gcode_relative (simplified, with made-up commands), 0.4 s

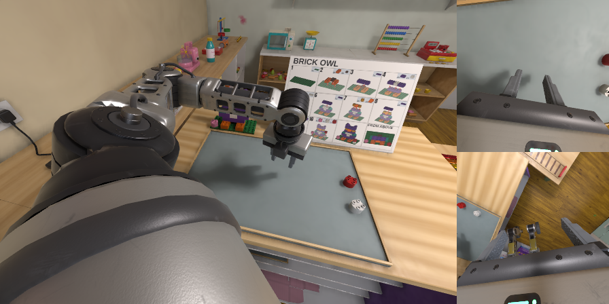R 496 -220 340, 0 0 -100, 0 -100 0, 110. L 412 319 70, 25 12 -96, 43 -90 0, 44. Base. Head 60 43. Camera 81 72 456, 36 63 -68, 87 -50 0

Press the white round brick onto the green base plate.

T2 G91 G1 X46.2 Y-99.4 Z2.7 A0.4 B0.1 C12.1 S43.6
